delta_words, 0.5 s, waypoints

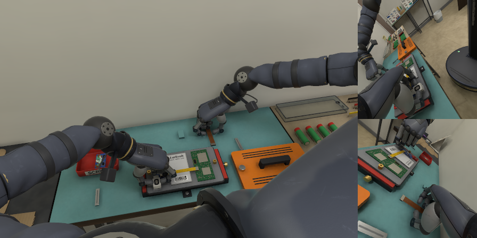R 59 611 627, -6 100 -1, -98 -6 -17, 9, tips 18 30 107, 18 64 108, 6 43 74, -10 40 66, -21 39 60. L -95 579 419, 0 100 0, -99 0 -16, 7, tips 18 -31 107, 19 -61 108, 6 -45 63, -10 -43 56, -22 -41 51. Base. Camera 608, -4 65 76, 100 6 0

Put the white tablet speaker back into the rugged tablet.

R down 1 cw 1 open 1t500499501i499500500m500500500r500500500l500500500 L left 1 down 11 cw 1 close 7t500491496i501510495m500500500r500500500l501500500 B500500500
